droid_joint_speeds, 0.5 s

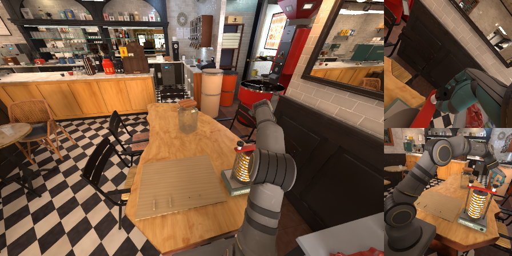R joints 33 30 3 62 -35 70 70, 474 -358 361, 3 -1 -100, -6 -100 1, 20, tips 13 16 104, 13 60 106, 5 37 53. Torso joints 557. Base. Camera 26 140 788, 81 -17 -56, -20 -98 0

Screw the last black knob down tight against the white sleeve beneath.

[0.00, 0.00, 0.00, 0.00, 0.00, 0.00, 0.00, 0.71, 0.000, -0.003, 0.000, 0.000, 0.007, 0.000, 0.000, -0.001, 0.019, 0.000, 0.000, 0.000, 0.000]
